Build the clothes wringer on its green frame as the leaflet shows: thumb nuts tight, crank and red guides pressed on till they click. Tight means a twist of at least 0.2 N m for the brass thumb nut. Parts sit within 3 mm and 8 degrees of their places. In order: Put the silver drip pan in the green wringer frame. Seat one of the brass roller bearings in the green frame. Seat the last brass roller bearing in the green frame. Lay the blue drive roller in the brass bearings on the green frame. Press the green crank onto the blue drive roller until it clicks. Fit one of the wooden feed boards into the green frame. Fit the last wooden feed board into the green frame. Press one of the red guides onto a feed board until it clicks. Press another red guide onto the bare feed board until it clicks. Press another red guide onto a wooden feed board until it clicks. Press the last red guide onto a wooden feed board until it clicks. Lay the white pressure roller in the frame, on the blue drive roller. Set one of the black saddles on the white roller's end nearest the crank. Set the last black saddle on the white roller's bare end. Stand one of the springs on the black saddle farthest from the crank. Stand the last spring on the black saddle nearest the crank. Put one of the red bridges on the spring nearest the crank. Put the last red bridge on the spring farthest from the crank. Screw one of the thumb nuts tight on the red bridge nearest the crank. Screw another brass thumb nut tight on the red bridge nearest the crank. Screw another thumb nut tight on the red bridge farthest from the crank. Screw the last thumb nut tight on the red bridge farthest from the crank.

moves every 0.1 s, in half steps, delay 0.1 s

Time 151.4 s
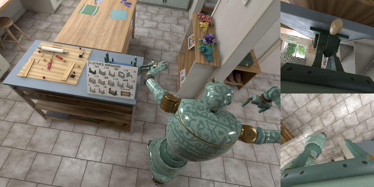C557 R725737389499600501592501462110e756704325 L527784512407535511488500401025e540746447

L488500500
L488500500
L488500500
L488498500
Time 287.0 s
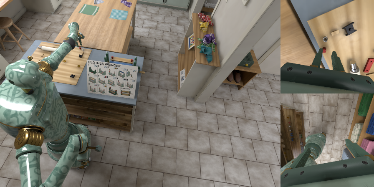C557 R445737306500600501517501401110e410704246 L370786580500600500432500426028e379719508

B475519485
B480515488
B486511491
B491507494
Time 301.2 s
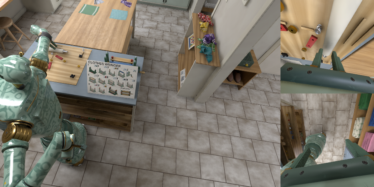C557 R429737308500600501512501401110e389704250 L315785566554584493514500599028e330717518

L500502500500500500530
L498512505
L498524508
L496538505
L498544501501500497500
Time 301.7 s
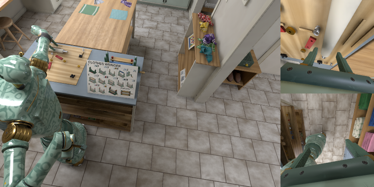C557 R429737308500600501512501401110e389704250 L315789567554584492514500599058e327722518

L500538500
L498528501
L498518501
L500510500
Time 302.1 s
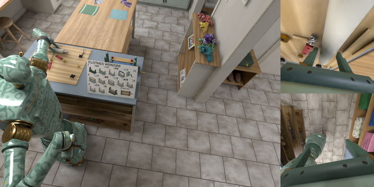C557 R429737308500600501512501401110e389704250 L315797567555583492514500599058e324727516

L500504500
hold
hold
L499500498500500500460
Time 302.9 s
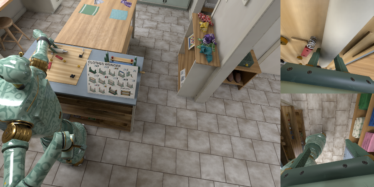C557 R429737308500600501512501401110e389704250 L315798567555583492514500599041e324727516

L501464502500500500490
L512434500
L546420498
L587422492e589394513
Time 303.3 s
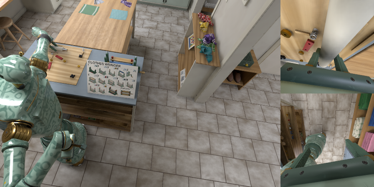C557 R429737308501600501512501401110e389704250 L318787568555583493513499599041e331717519

L612432489e599400503
L620448487e597414490
L623456488
L623458488
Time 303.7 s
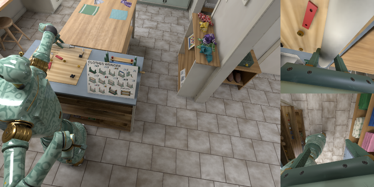C557 R429737308500600501512501401110e389704250 L340777566555583493513499599041e347702518

L625460487
L624460485
L623460483
L621460480500502500500
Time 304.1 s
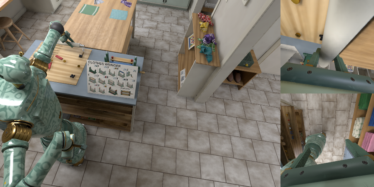C557 R429737308500600501512501401110e389704250 L366770563555583493513500599041e364690512

L620460478
L621460475
L619460472
L618460470
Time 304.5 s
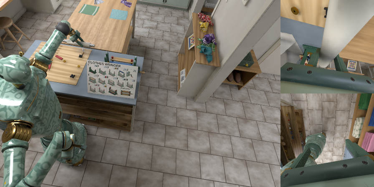C557 R429737308500600501512501401110e389704250 L392762558555583492514500599041e380683503

L615460469
L615460465
L616460462
L615460460e538486448
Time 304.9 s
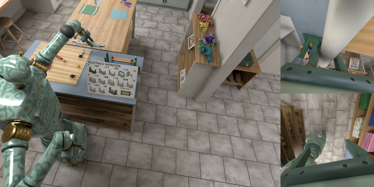C557 R429737308500600501512501401110e389704250 L421754549555583492514500599041e394678488

L612462459e534490450
L610460456e534494450
L611460453e533498452
L612460451e530502454
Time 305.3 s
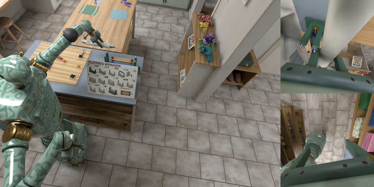C557 R429737308500600501512501401110e389704250 L442748541555583492514500599041e400677480

L609462450e527506458
L608462448e527512465
L609464445e524514469
L608472443e525524475
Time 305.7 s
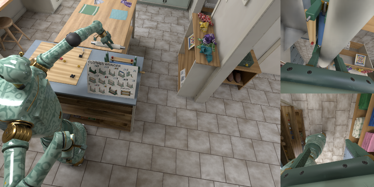C557 R429737308500600501512501401110e389704250 L469740528555583492514501599041e407679470

L608488443e527538483
L601508447e527550492
L573534463502500499500e524548498
L541548480
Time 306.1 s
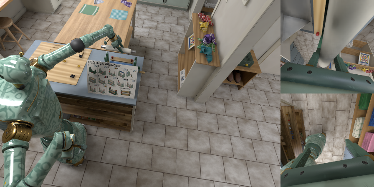C557 R429737308500600501512501401110e389704250 L489741518555583491515501599041e412686467

L514544492
L500530500
L495514503
hold
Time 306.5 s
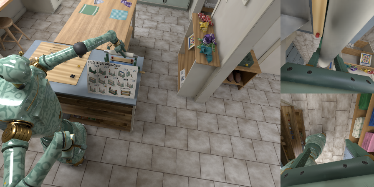C557 R429738308500600501512501401110e389704250 L493750516555583492515500599041e414693467

hold
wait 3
L496494500
hold
L496494497501500502500
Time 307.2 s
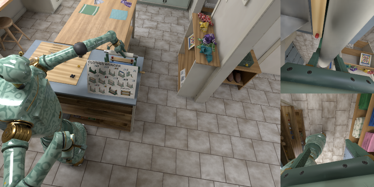C557 R429737308500600501512501401110e389704250 L492750516555583492515500599041e414693467

hold
hold
L496510500499500503500
L494524501500500504500
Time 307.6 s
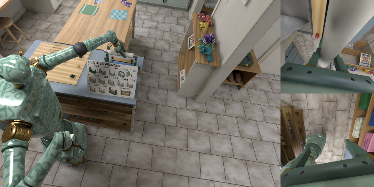C557 R429737308500600501512501401110e389704250 L492750516555583492515500599041e415694467

L494528501
L496524500
L496516497499500503500
L497508499
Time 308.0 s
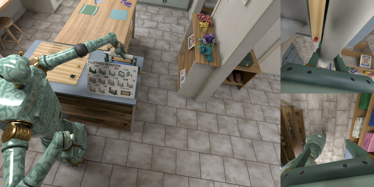C557 R429738308500600501512501401110e389704250 L492756516553584492515500599041e415696467

L497502499501500502500
hold
hold
hold
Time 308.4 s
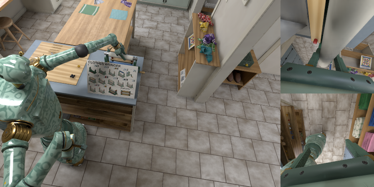C557 R429737308500600501512501401110e389704250 L492758516553585492515500599041e416698467

L497496499
L497498499500498500500
L496502497
L496502497
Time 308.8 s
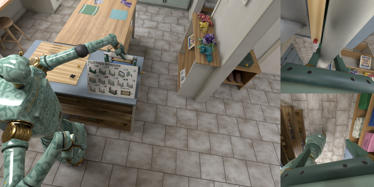C557 R429737308500600501512501401110e389704250 L492759516553584492514500599041e416698467

L497502499
L496504502
L496504500
L497502499
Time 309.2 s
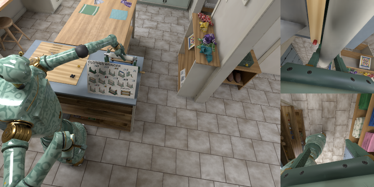C557 R429737308500600501512501401110e389704250 L492760516553585492514500599041e416699467

L499500498
L497498499
hold
hold
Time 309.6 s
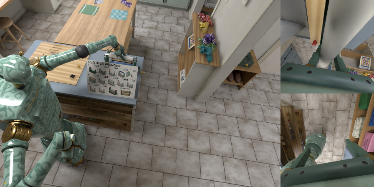C557 R429737308500600501512501401110e389704250 L492761516553585492514500599041e416699467

hold
L497502499
L497516499
L498530501
L498540501
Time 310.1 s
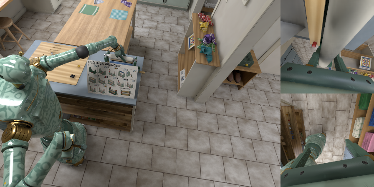C557 R429737308500600501512501401110e389704250 L492764516553585492514500599041e416700467

L496538502
L496534500
L497524499
L498516501
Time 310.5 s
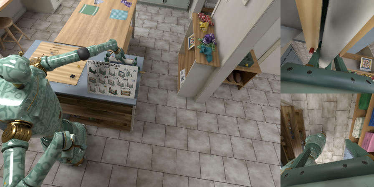C557 R429738308500600501512501401110e389704250 L492773516553584492514500599041e417706468

L498506501
hold
hold
hold
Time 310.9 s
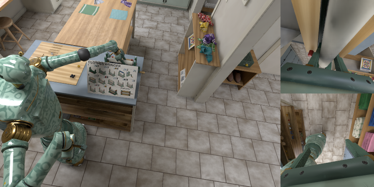C557 R429737308500600501512501401110e389704250 L492774516553584492514501599041e417707468

hold
L496498500
L496500500
L498502501
L498504501
L498504501
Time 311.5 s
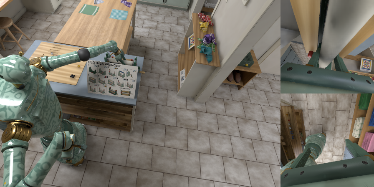C557 R429737308500600501512501401110e389704250 L492775516553585492514500599041e417708468

L498506501
L498508501501500502500
L498498501500500500500
hold
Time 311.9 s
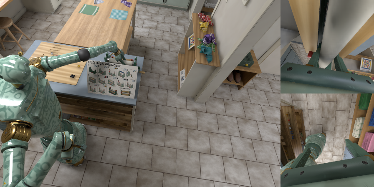C557 R429737308500600501512501401110e389704250 L492776516554584492514500599041e417708469

hold
hold
hold
L498496501
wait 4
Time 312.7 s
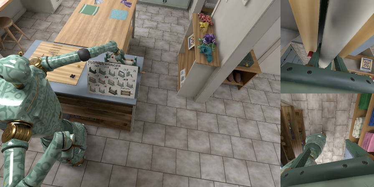C557 R429737308500600501512501401110e389704250 L492776516554584492514501599041e417708468

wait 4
L498498501500500500512
hold
hold
L499500498
L499486498
